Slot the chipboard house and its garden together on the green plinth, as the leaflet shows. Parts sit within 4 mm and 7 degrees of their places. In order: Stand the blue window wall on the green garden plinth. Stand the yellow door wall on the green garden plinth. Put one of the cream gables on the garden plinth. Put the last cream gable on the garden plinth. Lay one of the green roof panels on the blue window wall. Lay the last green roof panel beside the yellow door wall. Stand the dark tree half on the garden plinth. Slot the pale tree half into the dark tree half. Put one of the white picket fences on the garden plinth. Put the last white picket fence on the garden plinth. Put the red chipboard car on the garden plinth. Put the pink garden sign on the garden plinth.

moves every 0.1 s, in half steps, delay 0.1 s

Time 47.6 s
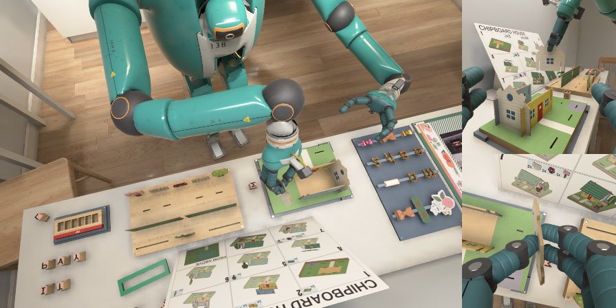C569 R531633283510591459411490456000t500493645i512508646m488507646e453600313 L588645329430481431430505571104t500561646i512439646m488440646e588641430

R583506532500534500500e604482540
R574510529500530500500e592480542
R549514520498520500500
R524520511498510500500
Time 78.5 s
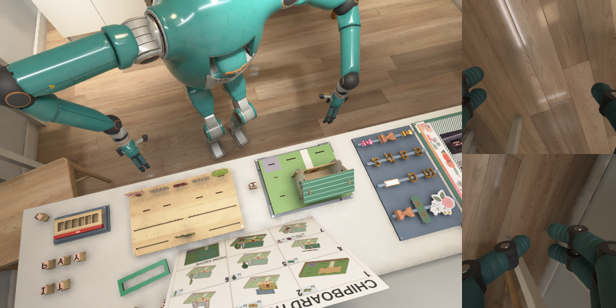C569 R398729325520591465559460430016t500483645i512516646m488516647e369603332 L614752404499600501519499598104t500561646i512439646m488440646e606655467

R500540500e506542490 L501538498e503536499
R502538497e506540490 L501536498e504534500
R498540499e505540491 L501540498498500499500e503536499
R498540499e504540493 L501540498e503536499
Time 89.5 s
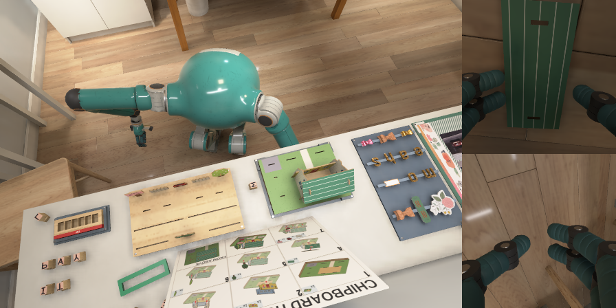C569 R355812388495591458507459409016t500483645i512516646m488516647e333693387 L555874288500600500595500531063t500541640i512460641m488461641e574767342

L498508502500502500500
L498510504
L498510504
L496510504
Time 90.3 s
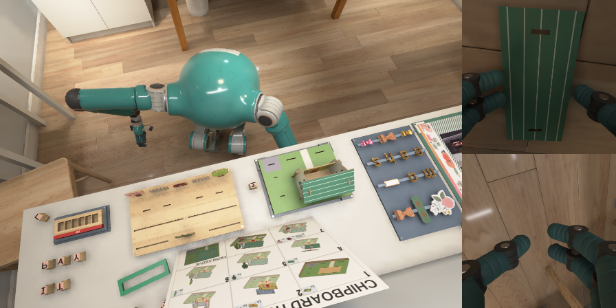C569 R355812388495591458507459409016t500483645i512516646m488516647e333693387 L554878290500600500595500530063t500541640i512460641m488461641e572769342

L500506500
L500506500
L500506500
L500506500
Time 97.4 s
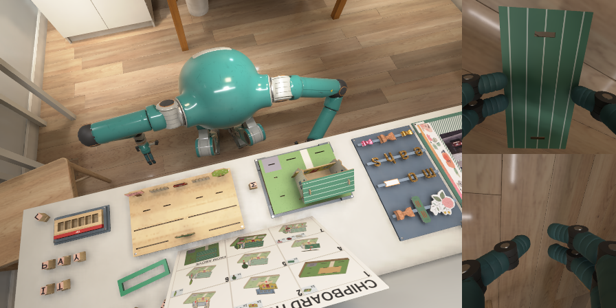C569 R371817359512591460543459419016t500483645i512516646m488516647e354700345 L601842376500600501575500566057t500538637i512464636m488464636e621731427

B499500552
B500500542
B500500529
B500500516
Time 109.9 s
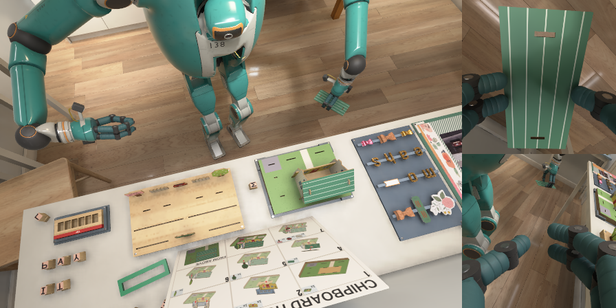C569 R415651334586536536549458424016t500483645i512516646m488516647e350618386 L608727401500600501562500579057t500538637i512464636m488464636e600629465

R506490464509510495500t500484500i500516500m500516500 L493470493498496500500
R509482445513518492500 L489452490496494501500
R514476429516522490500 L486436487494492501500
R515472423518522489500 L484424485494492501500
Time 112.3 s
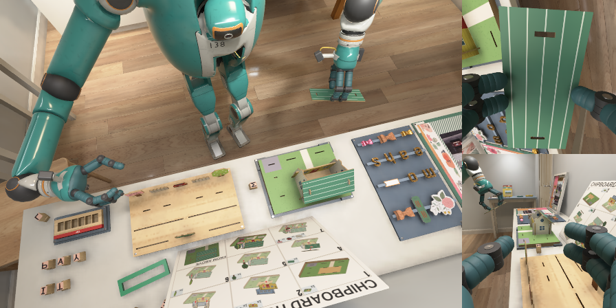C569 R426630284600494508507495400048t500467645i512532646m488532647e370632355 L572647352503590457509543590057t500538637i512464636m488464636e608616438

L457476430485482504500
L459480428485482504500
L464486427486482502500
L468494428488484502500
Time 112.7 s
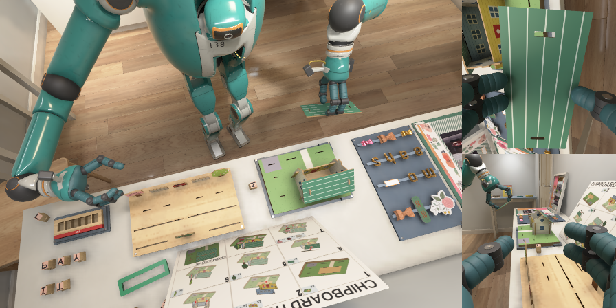C569 R426630284600494508507495400048t500467645i512532646m488532647e370632355 L564643338507586449497551586057t500538637i512464636m488464636e603619425

L473500431489486502500
L479506434489488502500
L485512435489490502500
L489516435491490503500
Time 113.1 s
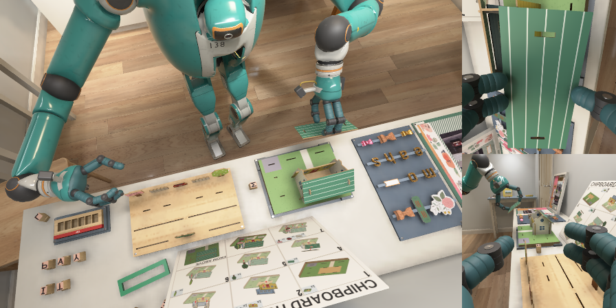C569 R426630284600494508507495400048t500467645i512532646m488532647e370632355 L558643320512582443486558580057t500538637i512464636m488464636e594623409

L490518438492492501500
L491520444492494501500
L496524453494494501500
L500522464
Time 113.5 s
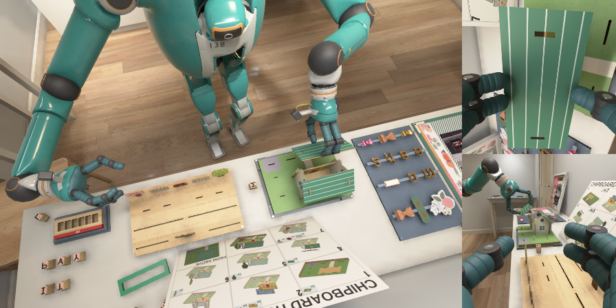C569 R426630284600494508507495400048t500467645i512532646m488532647e370632355 L556647309514579440482561577057t500538637i512464636m488464636e589624404

L502520474498498500500
L501518482
L502514488
L501508492
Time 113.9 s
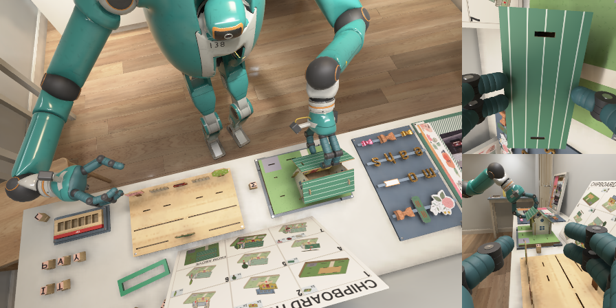C569 R426630284600494508507495400048t500467645i512532646m488532647e370632355 L557652303515578440481562576057t500538637i512464636m488464636e586625401

hold
hold
hold
L500504500
L501506496
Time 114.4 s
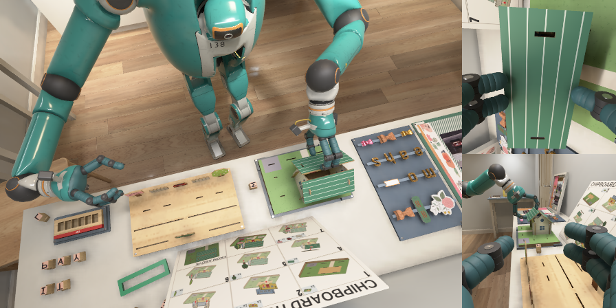C569 R426630284600494508507495400048t500467645i512532646m488532647e370632355 L557653303515578440481562576057t500538637i512464636m488464636e585626401

L501508494500502500500
L501506494
L501506496
L500506498
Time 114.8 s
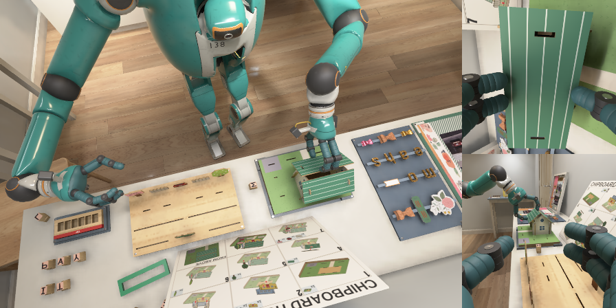C569 R426630284600494508507495400048t500467645i512532646m488532647e370632355 L557654301514578439481562576057t500538637i512464636m488464636e585626401

L500504498
hold
hold
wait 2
L500502498500500498500
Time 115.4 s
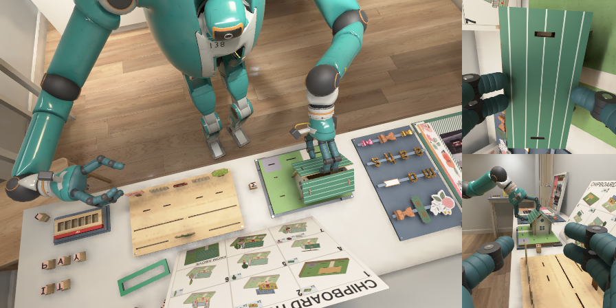C569 R426630284600494508507495400048t500467645i512532646m488532647e370632355 L557655301514578439481562576057t500538637i512464636m488464636e584626401

hold
L501504496
L501504496
L501504496
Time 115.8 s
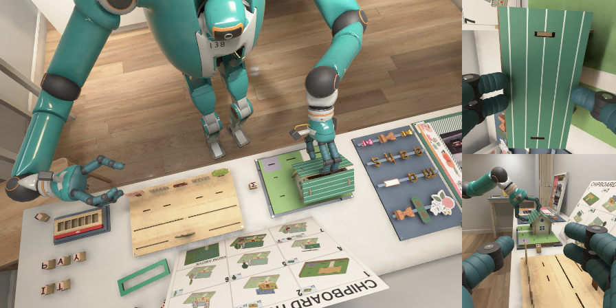C569 R426630284600494508507495400048t500467645i512532646m488532647e370632355 L557656300515578440482562576057t500538637i512464636m488464636e584626400

L501502496
L501504496
hold
L500504498
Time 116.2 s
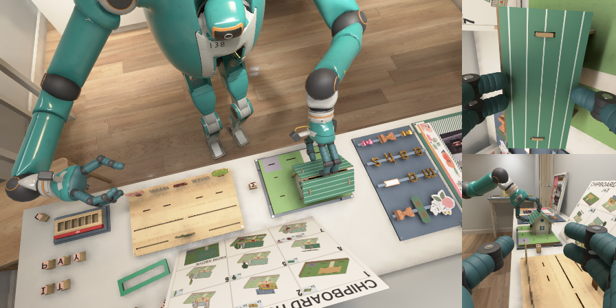C569 R426630284600494508507495400048t500467645i512532646m488532647e370632355 L557656300515578439482562576057t500538637i512464636m488464636e584626400

hold
hold
L500500500
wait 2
Rt500508500i500492500m500491500 L500498502t500495499i500503500m500503500
Rt500512500i500489500m500488500 Lt500499500i500501500m500501500
Rt500512500i500489500m500488500 L500498502t500501501i500498502m500498502
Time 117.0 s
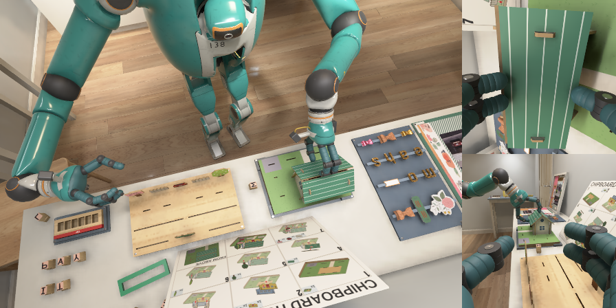C569 R426630284600494508507495400041t500470645i512529646m488528647e370632355 L557656300515578439482562576057t500538637i512464636m488464636e584627400

Rt500510500i500489500m500494500 L499496504t500502503i500497504m500497504
Rt500505500i500496500m500494500 L499490508i500497504m500497504
R502500498500500502500t500503500i500496500 L498484514
R512504488498500512500t500503499m500496499 L494472521
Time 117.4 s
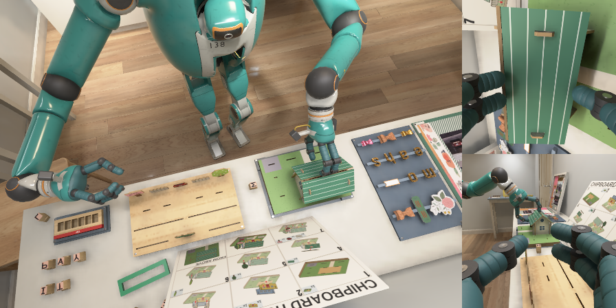C569 R426630284600494508507495400021t500481645i512519646m488519647e370632355 L557655301515578439482562576062t500540639i512461639m488461639e584626400

R524510476496498522500t500510496i500493498m500492497 L495464530499500504500
R536514468495498530500t500502500i500499500m500498500 L505464533498502514500
R541516462494498536500t500498501m500501500 L515470533496504526500
R543516463494498537500m500503501 L521478530493504531500
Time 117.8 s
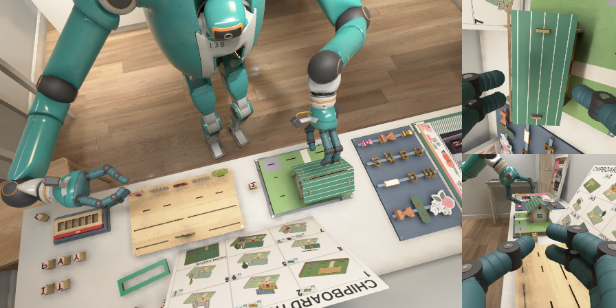C569 R432633279599512509509493401010t500487644i512515646m488513646e372627348 L557647307509578438478562575062t500540640i512461640m488461640e589626406

R543516461494500537500i500501501 L524486524492506533500
R543518461494498537500 L525492522492506533500e527512557
R543518461492498537500 L525492522490504533500
R545518461492500537500 L525492520490504535500
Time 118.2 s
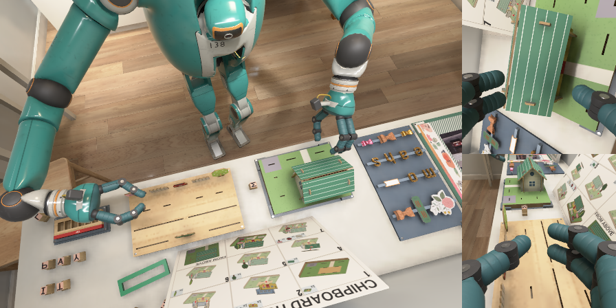C569 R440636271593537509513491401016t500483645i512517647m488515646e375621340 L561645312490575434467560573062t500540640i512461640m488461640e594628416

R545516463494500537500 L525490520492506535500
R545518463494498537500 L525494520492506533500
R545518461494498537500 L525496518492504533500
R545520461494498537500 L525498518492504535500
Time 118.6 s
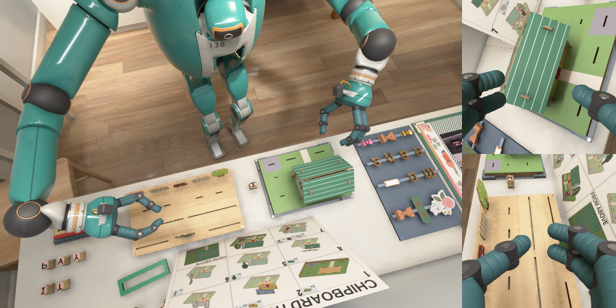C569 R451642262576564507517490402016t500483645i512517647m488516646e385613327 L567642317467563430453553570062t500540640i512461640m488461640e596633429

R543522463492500535500 L526498516490506535500
R540530468493500531500 L526500516490506533500
R533536473495498528500 L524500516492504533500
R519540485497500516500 L524502514492504535500
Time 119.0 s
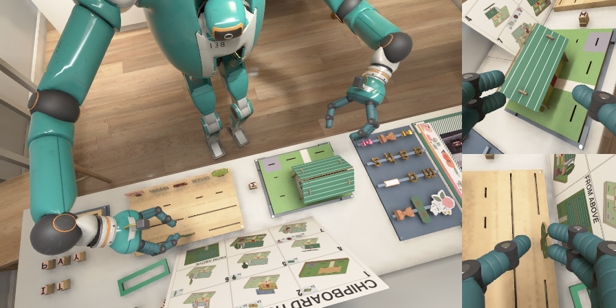C569 R459647254560580504520490403016t500483645i512517647m488516646e395609321 L572642321452550428444546569062t500540640i512461640m488461640e595636434

R505540495 L524504512490504535500
R498536500 L524504512490504533500
R500526500 L524504512490506533500
R502516502 L526506513492506535500
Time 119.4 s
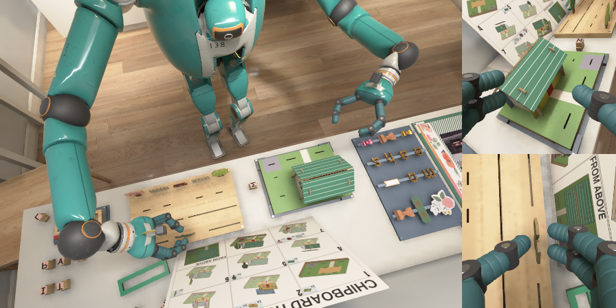C569 R461656252554584503521490403016t500483645i512517647m488516646e400612320 L578642324438527427435533568062t500540640i512461640m488461640e590642436

L527508511492504535500
R500500500 L525508508492504533500
L525510510492506533500
L525510510490506533500
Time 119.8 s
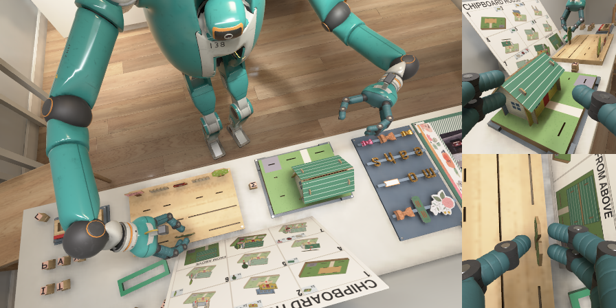C569 R461657252554584503521490403016t500483645i512517647m488516646e400612320 L583643326430505428430519569062t500540640i512461640m488461640e586645432

L525510508490504533500
L521508508493504529500
L515506507496504524500
L510504504498502512500
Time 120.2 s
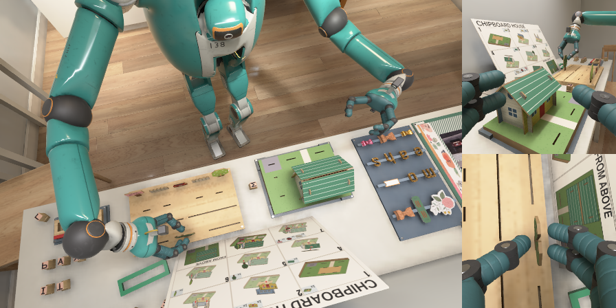C569 R461657252554584503521490403016t500483645i512517647m488516646e400612320 L588645328429484431430507571062t500540640i512461640m488461640e583646427

L504500501499500504500
hold
L498500500
hold
Lt500505503i500495503m500495503
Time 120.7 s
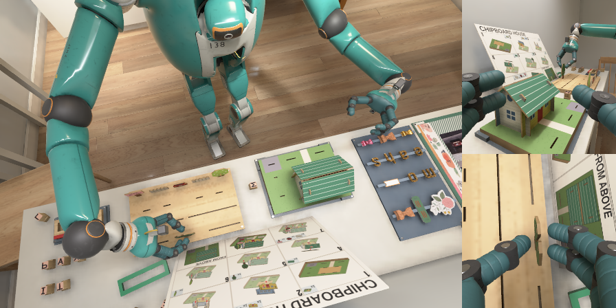C569 R461657252554584503521490403016t500483645i512517647m488516646e400612320 L589645329430481431430505571062t500540640i512461640m488461640e583646427

Lt500517506i500486506m500486506
Lt500526507i500473507m500473507
Lt500526504i500473504m500473504
Lt500516501i500484501m500484501
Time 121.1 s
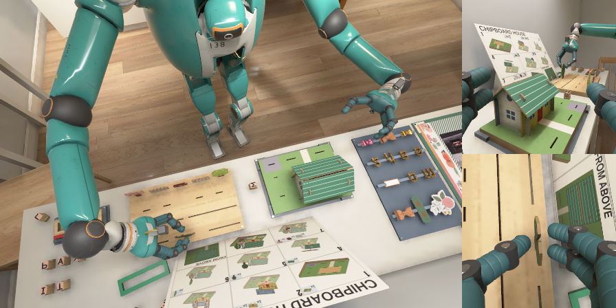C569 R461657252554584503521490403016t500483645i512517647m488516646e400612320 L589645329430481431430505571104t500561647i512440647m488440647e583646427

Lt500509499i500491499m500491499
hold
Lt500503499
Rt500503500i500495499m500497500
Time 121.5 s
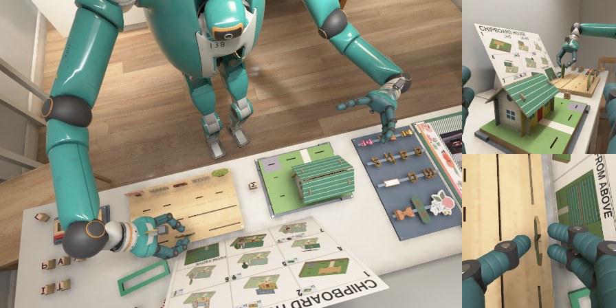C569 R461657252554584503521490403016t500483645i512517647m488516646e400612320 L589645329430481431430505571126t500575646i512426647m488426647e583646427

R498502500t500504500i500494499m500496500
R498506500t500504500i500495500m500496500
Rt500504500i500496500m500496500
Rt500504500i500496500m500496500
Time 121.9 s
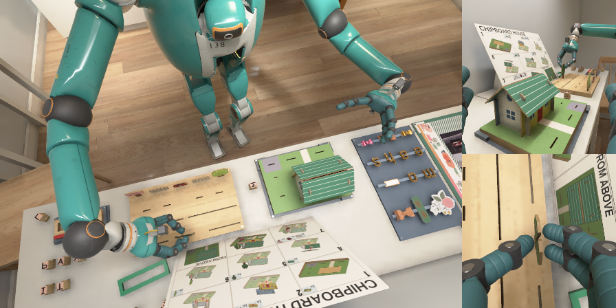C569 R461658252554584503520490403007t500488645i512511646m488512646e400613320 L589645329430481431430505571126t500576646i512426647m488426647e583646427

Rt500504500i500495500m500496500
Rt500504500i500496500m500496500
Rt500500501i500495500m500496500
R498498500t500501500i500499500m500499500
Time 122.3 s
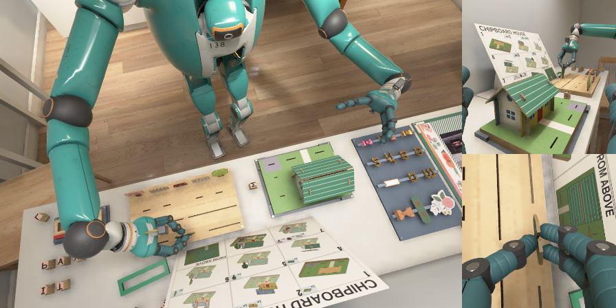C569 R461658252554584503520490403001t500490646i512508647m488508647e400613320 L589645329430481431430505571126t500576646i512426647m488426647e583646427

R500486500t500507497i500495498m500496498
R502472500t500514492i500491495m500491495
R506452501t500518490i500488493m500488494
R515442507t500516492i500488494e495470493
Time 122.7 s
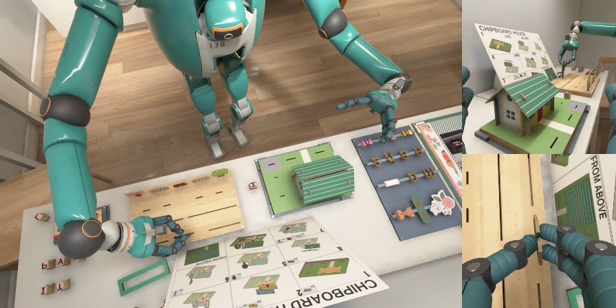C569 R461654252554584503520490403000t500492645i512507646m488507646e399611320 L589645329430481431430505571126t500576646i512426647m488426647e583646427

R544442517i500487494m500488495e502474490
R574450529
R591462538
R597466539500498500500
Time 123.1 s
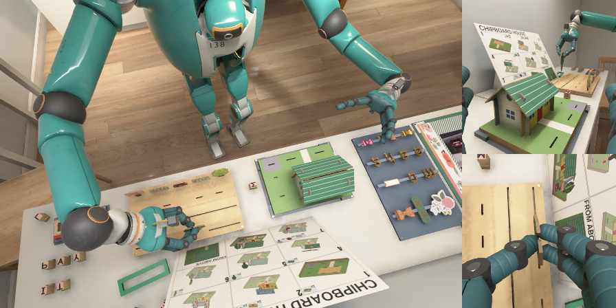C569 R472642257554584503520490403000t500492645i512506646m488507646e400607318 L589645329430481431430505571126t500576646i512426647m488426647e583646427

R597472539
R599474539
R599474539
R597474539
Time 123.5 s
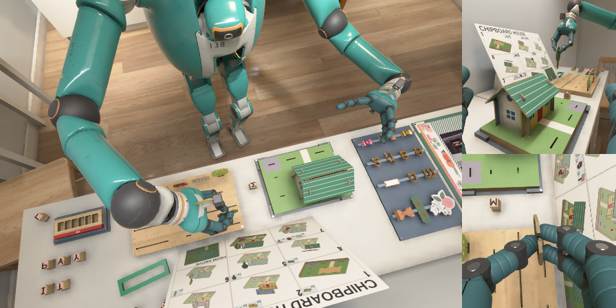C569 R494635266554584503521490403000t500492645i512506646m488507646e409607315 L589645329430481431430505571126t500576646i512426647m488426647e583646427

R597474541
R597472541
R597472539
R595478536
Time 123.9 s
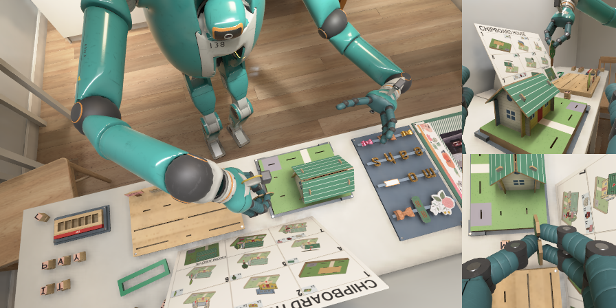C569 R515629275554584503521490403000t500492645i512506646m488507646e423605313 L589645329430481431430505571126t500576646i512426647m488426647e583646427

R581498534
R562520527
R534538514e519512505
R512548504
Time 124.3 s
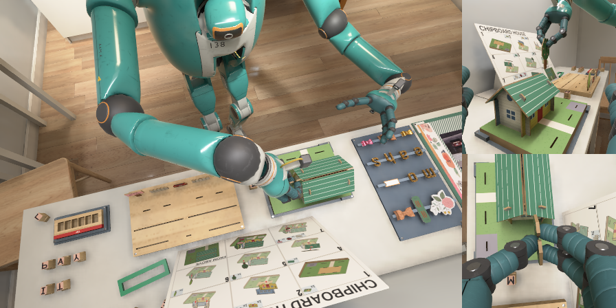C569 R532632282553584503521490403000t500492645i512506646m488507646e437605313 L589645329430481431430505571126t500576646i512426647m488426647e583646427

R500556500
R498556500
R498554500
R500552502
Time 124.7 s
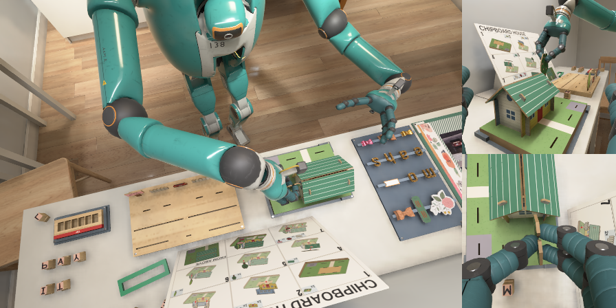C569 R532644282554584503521490403000t500492645i512506646m488507646e436611315 L589645329430481431430505571126t500576646i512426647m488426647e583646427

R500546500
R500534500
R500518500
hold
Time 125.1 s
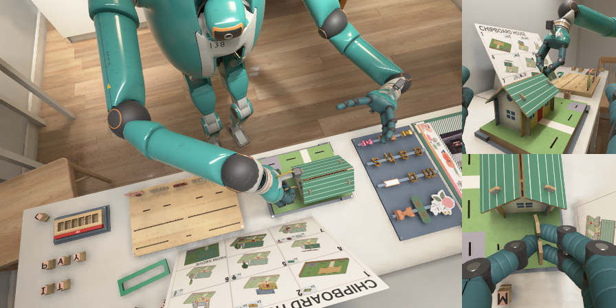C569 R532651282554584503521490403000t500492645i512506646m488507646e436615316 L589645329430481431430505571126t500576646i512426647m488426647e583646427

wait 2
R500504500502502500500
R500508500502504500500
R500510500502506500500
R500510500500506502500
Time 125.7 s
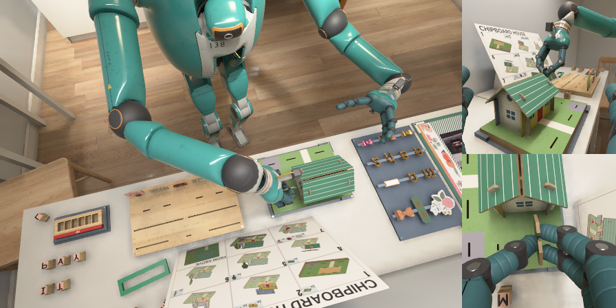C569 R532653282554584503519491402000t500492645i512506646m488507646e436616316 L589645329430481431430505571126t500576646i512426647m488426647e583646427

R502510500500504502500
R502510502
R500512500
R500510500
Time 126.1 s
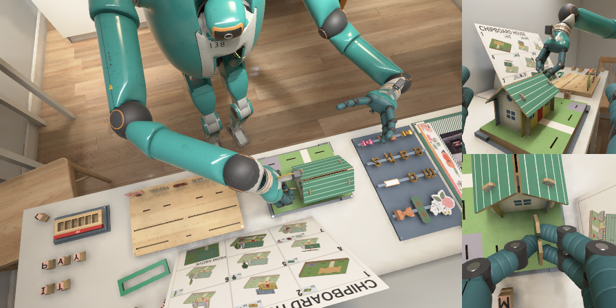C569 R532655282553585501517491402000t500492645i512506646m488507646e436617317 L589645329430481431430505571126t500576646i512426647m488426647e583646427

R500510500
R500510500500502500500
R500510500
R500508500
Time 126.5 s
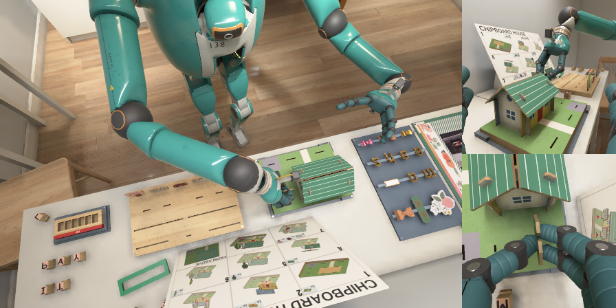C569 R532657282553585501516491402000t500492645i512506646m488507646e436618317 L589645329430481431430505571126t500576646i512426647m488426647e583646427

R500506500
hold
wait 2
R500500500t500512495i500491497m500491496 Lt500495500i500504500m500504500
Rt500504499i500497499m500497499 Lt500488500i500512500m500512500
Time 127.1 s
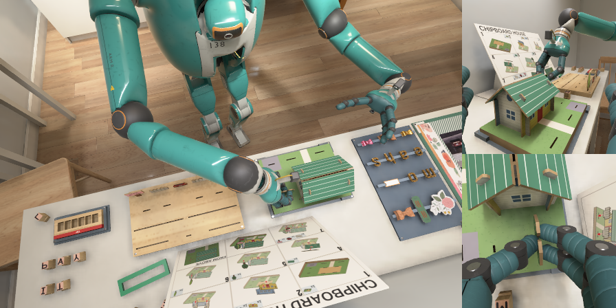C569 R532658282553585501516491402000t500492645i512506646m488507646e436618318 L589645329430481431430505571126t500575646i512426647m488426647e583646427

Rt500499500i500501500m500501500
R500500500t500498500i500502500m500502500 Lt500490499i500510499m500511499
Rt500497500i500503500m500503500 Lt500493499i500510499m500511499
R500496500t500496500i500504500m500504500 L498500500t500494500i500511500m500511500
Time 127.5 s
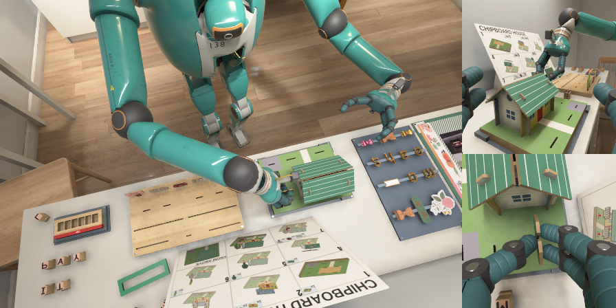C569 R532658282553585501516491402003t500490645i512509647m488509646e436618317 L589645329430481431430505571101t500561645i512442647m488442646e583646427

R500482500t500488500i500512500m500512500 L483498495501502496500t500494500i500512500m500512500
R498464500t500480500i500520500m500519500 L461494491503504492500t500494500i500513500m500513500
R490452500501500496500t500475500i500526500m500525500 L436490485508508489500t500492500i500512500m500512500
R474444500501500492500t500473500i500528500m500528500 L414488481511510486500t500492500i500512500m500512500
